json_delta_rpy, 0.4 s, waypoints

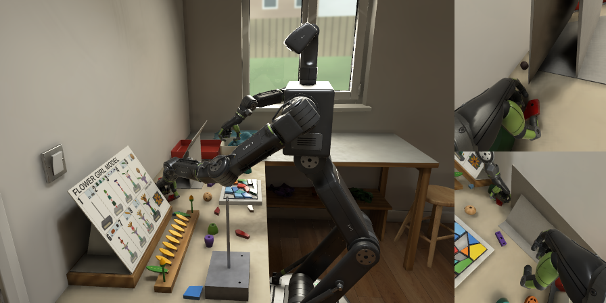R 396 -299 966, 1 0 -100, 95 32 1, 21, tips 16 21 107, 17 72 108, 6 43 74, -10 40 66, -22 39 60. L 609 3 782, -10 -16 -98, -87 50 1, 28, tips 16 -17 107, 16 -76 108, 7 -44 74, -10 -40 66, -22 -39 59. Base. Camera 33 1257 1438, 22 -92 -31, -97 -23 -2

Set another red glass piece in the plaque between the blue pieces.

{"right": {"position": {"x": -0.2, "y": 0.3, "z": 0.2}, "thumb": {"thumb_x": 0.5, "thumb_y": -0.1, "thumb_z": 0.4}, "index": {"index_x": -0.4, "index_y": -0.1, "index_z": 0.0}, "middle": {"middle_x": 0.0, "middle_y": -0.1, "middle_z": -0.6}, "ring": {"ring_x": 0.0, "ring_y": 0.0, "ring_z": -0.2}, "little": {"little_x": 0.7, "little_y": 0.0, "little_z": -0.6}}, "left": {"position": {"x": -0.2, "y": 0.1, "z": -10.8}, "rotation": {"roll": 0.0, "pitch": -0.1, "yaw": 0.0}, "thumb": {"thumb_x": -0.1, "thumb_y": 0.1, "thumb_z": 0.0}, "index": {"index_x": 0.0, "index_y": -0.1, "index_z": 0.0}, "middle": {"middle_x": 0.0, "middle_y": 0.0, "middle_z": -0.2}, "ring": {"ring_x": 0.0, "ring_y": 0.0, "ring_z": -0.2}, "little": {"little_x": 0.6, "little_y": 0.0, "little_z": -0.5}}, "base": {"forward": -0.1, "left": -0.2, "turn_left": 0.0}}
